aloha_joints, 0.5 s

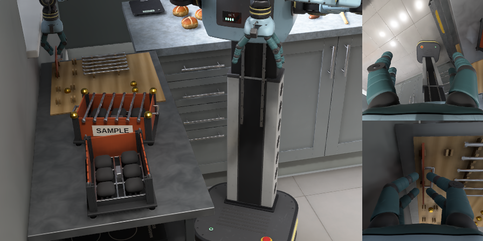R joints 81 114 -102 53 -74 74 -3, 99 -785 103, 2 -4 -100, -50 86 -4, 13, tips 19 -15 131, 19 15 131, -19 15 131, -19 -15 131. L joints 111 40 -88 111 -69 98 -17, 397 108 296, 0 0 -100, 0 -100 0, 112, tips 19 66 131, 19 -66 131, -19 -66 131, -19 66 131. Torso joints 792. Base. Camera 1821 395 960, -80 -30 -51, -33 94 -4
[1.933, 0.693, -1.534, 1.938, -1.210, 1.716, -0.293, 1.00, 0.019, 0.066, 0.131, 0.019, -0.066, 0.131, -0.019, -0.066, 0.131, -0.019, 0.066, 0.131, 1.410, 1.989, -1.778, 0.924, -1.300, 1.289, -0.060, 0.12, 0.019, -0.015, 0.131, 0.019, 0.015, 0.131, -0.019, 0.015, 0.131, -0.019, -0.015, 0.131, 0.792, 0.000, 0.000, 0.000]

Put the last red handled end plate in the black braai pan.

[1.933, 0.693, -1.534, 1.938, -1.210, 1.716, -0.293, 1.00, 0.019, 0.066, 0.131, 0.019, -0.066, 0.131, -0.019, -0.066, 0.131, -0.019, 0.066, 0.131, 1.427, 1.977, -1.835, 0.913, -1.276, 1.254, -0.068, 0.12, 0.019, -0.015, 0.131, 0.019, 0.015, 0.130, -0.019, 0.015, 0.130, -0.019, -0.015, 0.131, 0.792, 0.000, 0.000, 0.000]
